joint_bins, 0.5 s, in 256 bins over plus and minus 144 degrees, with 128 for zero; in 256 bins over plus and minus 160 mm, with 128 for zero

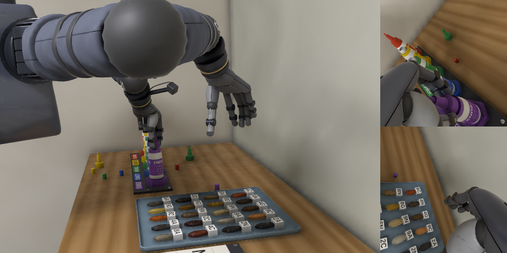R joints 90 94 -86 136 -105 60 -150, 406 -315 237, 0 0 -100, 96 30 0, 96, tips 15 -12 123, 21 106 124, 4 106 125, -13 107 122, -28 104 102. L joints 92 14 -107 114 62 -103 142, 451 48 138, 0 0 -100, -75 -66 0, 26, tips 15 -24 125, 24 -65 126, 7 -66 126, -10 -41 66, -22 -39 59. Torso joints 764. Base. Camera -173 -949 395, 60 78 -18, 79 -61 -5

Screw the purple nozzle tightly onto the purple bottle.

128 128 128 128 128 128 128 255 128 128 128 128 128 128 128 128 128 128 128 128 128 128 128 131 133 124 135 120 139 113 23 130 112 122 127 137 125 128 136 125 128 128 124 129 128 125 126 128 128 128
